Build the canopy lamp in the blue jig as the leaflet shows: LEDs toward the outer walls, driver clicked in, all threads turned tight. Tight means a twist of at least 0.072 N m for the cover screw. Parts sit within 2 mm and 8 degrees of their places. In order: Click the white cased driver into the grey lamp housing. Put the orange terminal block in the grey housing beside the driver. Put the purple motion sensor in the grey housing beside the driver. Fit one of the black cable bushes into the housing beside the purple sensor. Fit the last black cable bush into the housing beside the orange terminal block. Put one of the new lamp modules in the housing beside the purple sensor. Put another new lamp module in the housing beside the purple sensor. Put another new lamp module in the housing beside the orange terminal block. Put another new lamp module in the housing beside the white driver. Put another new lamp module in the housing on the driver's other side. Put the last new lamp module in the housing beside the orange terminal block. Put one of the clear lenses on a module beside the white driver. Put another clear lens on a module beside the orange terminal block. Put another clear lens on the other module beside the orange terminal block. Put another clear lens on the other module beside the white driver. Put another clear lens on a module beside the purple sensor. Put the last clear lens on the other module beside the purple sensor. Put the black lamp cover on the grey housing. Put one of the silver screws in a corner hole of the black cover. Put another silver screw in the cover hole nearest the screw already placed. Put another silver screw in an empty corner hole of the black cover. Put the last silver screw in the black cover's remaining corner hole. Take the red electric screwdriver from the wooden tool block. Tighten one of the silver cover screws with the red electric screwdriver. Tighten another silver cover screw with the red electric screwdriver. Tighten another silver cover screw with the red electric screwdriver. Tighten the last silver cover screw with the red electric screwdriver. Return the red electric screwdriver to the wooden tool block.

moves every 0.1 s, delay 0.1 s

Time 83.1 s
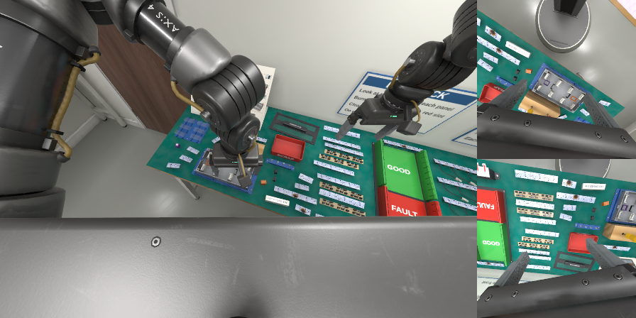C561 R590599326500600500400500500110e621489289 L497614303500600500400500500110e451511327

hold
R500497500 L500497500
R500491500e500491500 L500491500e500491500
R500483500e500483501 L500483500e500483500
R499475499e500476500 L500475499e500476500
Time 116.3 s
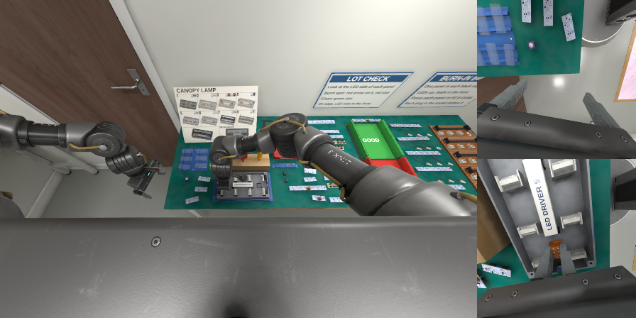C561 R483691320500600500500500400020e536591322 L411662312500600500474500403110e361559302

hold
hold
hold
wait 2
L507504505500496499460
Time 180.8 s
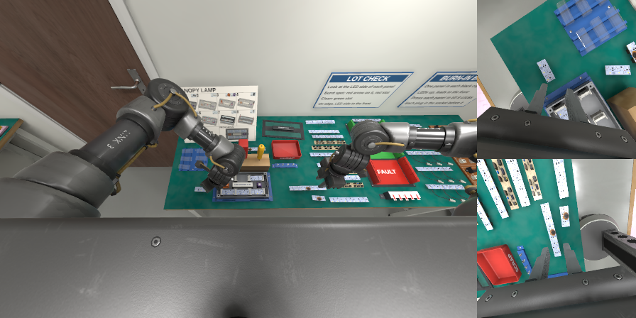C561 R586663313500600500501500400027e638565298 L464676317465593513563514576036e451572332

L478500498500461506500e488497503
L482501498500469505500e492498502
L488503499499478504500e492501501
L494504499499489502500
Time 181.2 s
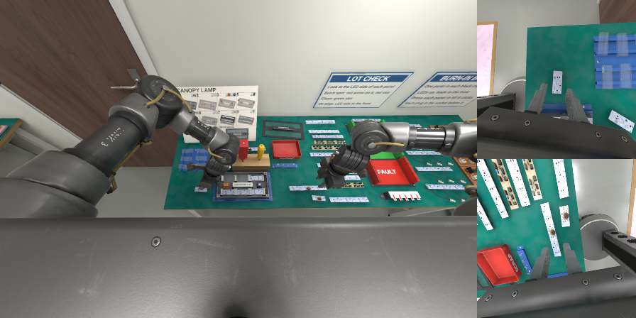C561 R586663313500600500501500400027e638565298 L456676316456589492516516597036e447571333

L498503500
L500502500
hold
hold
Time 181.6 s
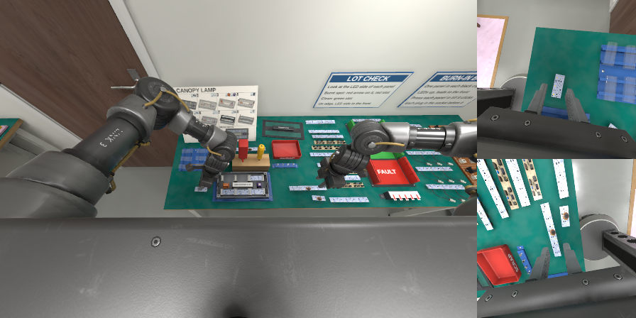C561 R586663313500600500501500400027e638565298 L454677316455588487506517598036e445572333

hold
L499518499
L498535498
L498538498
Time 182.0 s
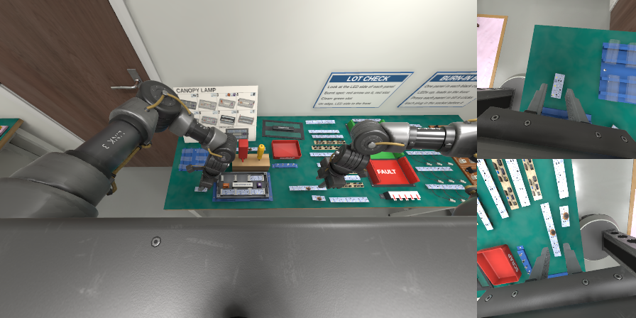C561 R586663313500600500501500400027e638565298 L454682316455588487506517598036e445574332

L499528500
L500516500500500500500
L500507499
hold
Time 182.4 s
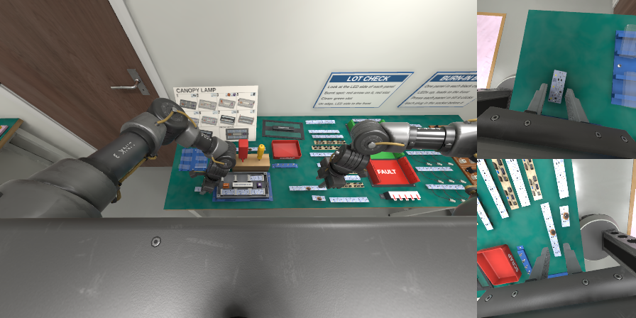C561 R586663313500600500501500400027e638565298 L454692316455588487506518598036e447584328

L500501500
L500500500500500500483
L500500500
hold
hold
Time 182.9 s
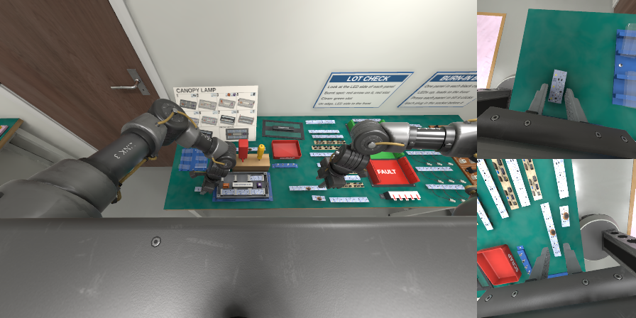C561 R586663313500600500501500400027e638565298 L454692315455588487506518598026e448584328

hold
hold
L500492500500500499494
L500483500
L503469501e497474510
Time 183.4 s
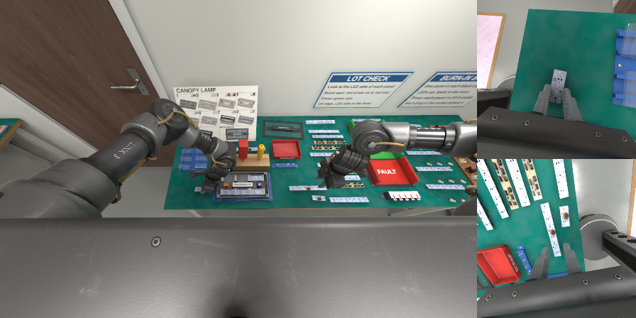C561 R586663313500600500501500400027e638565298 L454692315455588487506518598024e447584328

L506462501500502501500
L509470503501514501500
L511484505501528500500
L514493507502537500500
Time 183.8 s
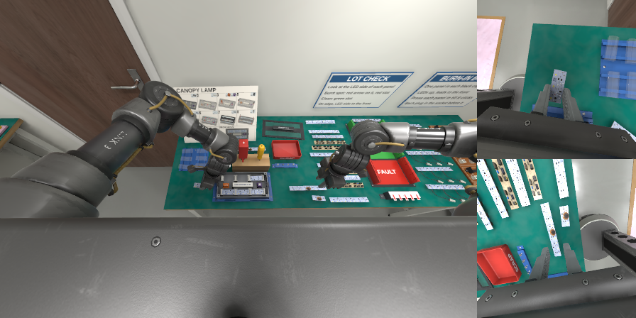C561 R586663313500600500501500400027e638565298 L456679316455589491513517598024e448573332

L516497507502540499500
L518499507502540499500
L519500507502539499500e516502495
L521500507502539498500e511503496
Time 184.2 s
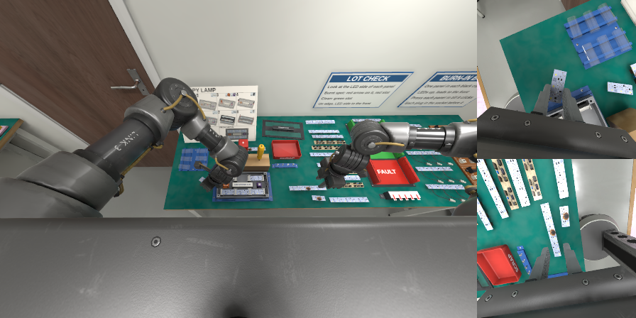C561 R586663313500600500501500400027e638565298 L462677319458589517562514577024e458571330

L521500506502539498500e502506498
L522500506501539498500e495508499
L523501505501539497500e485508502
L523501504500540497500e473509504
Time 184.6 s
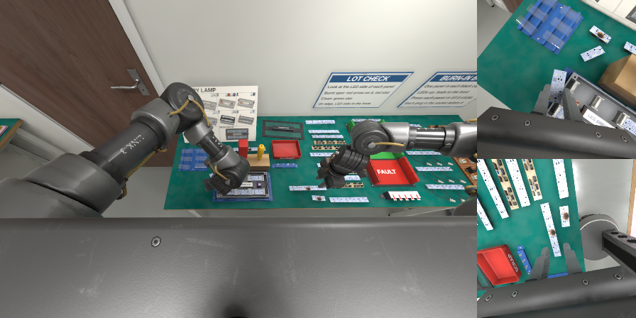C561 R586663313500600500501500400027e638565298 L471677322476589538594512533024e460573329

L522501504500540497500e456514505
L522501504500539497500e448510506
L521501503500537497500
L522499502499538497500
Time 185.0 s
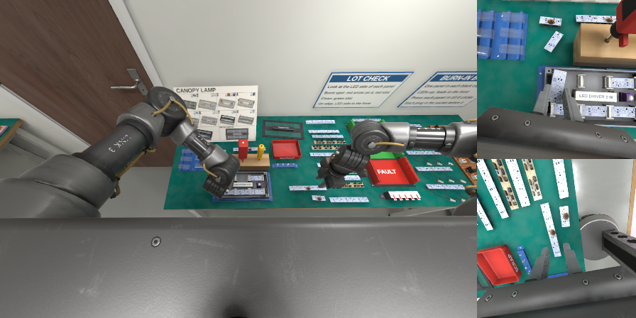C561 R586663313500600500501500400027e638565298 L481678323502590544597509478024e446577331

L523499501498539497500
L524499500498540497500e460491503
L523499500498540497500e453506497
L522499500497540497500e454516492
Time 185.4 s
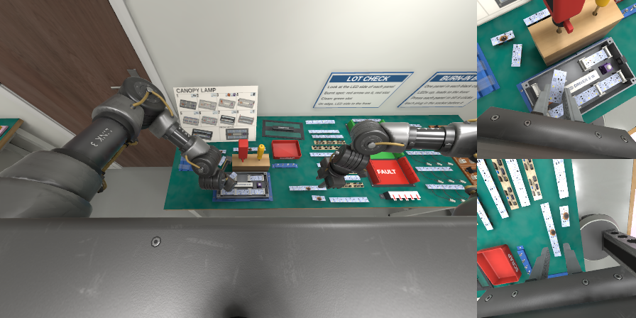C561 R586663313500600500501500400027e638565298 L490678324526590535572506431024e433573333

L521500499497540497500e463519490
L519501500497540498500e476516491
L516502501497539498500e496504498
L511503505498526499500e506498502
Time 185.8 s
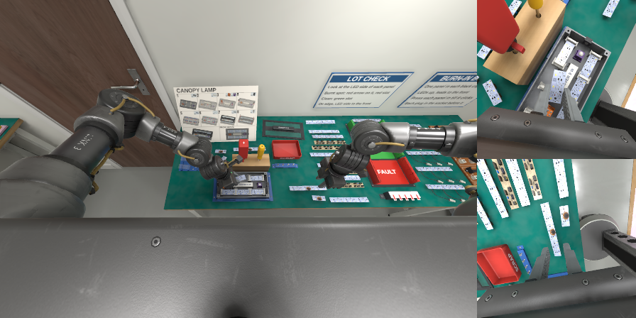C561 R586663313500600500501500400027e638565298 L499678323541590512524502403024e419579330

L508504509499511499500
L504507512
L501507513500500500500
L500505510
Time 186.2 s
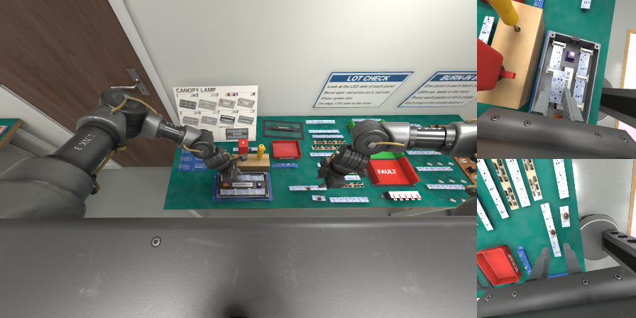C561 R586663313500600500501500400027e638565298 L502680326544590500501500400024e421579330

L500502505
L500501501
hold
hold
